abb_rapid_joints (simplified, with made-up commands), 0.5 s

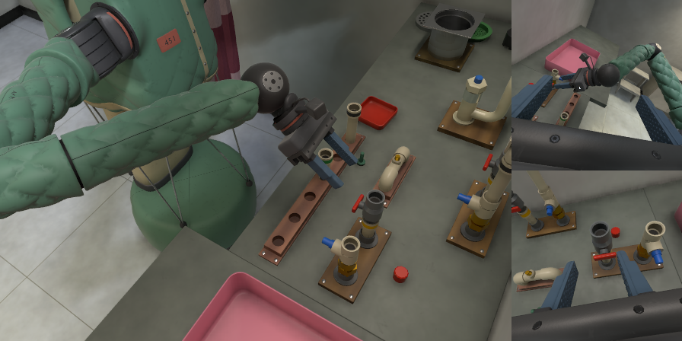R joints 118 58 -110 127 -125 67 77, 759 -235 182, 77 2 -64, 4 -100 1, 52. L joints 77 40 -36 116 -71 60 6, 641 40 453, 12 -96 -26, -97 -17 18, 110. Torso joints 468. Base. Camera 954 -723 817, -40 49 -77, 83 56 -8
T_ROB_R: MoveAbsJ [118.1,57.7,-109.6,127.3,-125.2,67.4,76.8], v10, fine, tool0;
T_ROB_R: g_MoveTo 52.0;
T_ROB_L: MoveAbsJ [77.4,39.6,-36.0,116.5,-70.7,60.4,6.3], v10, fine, tool0;
T_ROB_L: g_MoveTo 110.0;
Set_torso [467.7];
Set_base [0.0,0.0,0.0];

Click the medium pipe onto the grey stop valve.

T_ROB_R: MoveAbsJ [116.0,52.9,-109.3,136.6,-129.4,72.7,88.2], v300, fine, tool0;
T_ROB_L: MoveAbsJ [77.4,39.6,-36.0,116.4,-70.7,60.5,6.2], v10, fine, tool0;
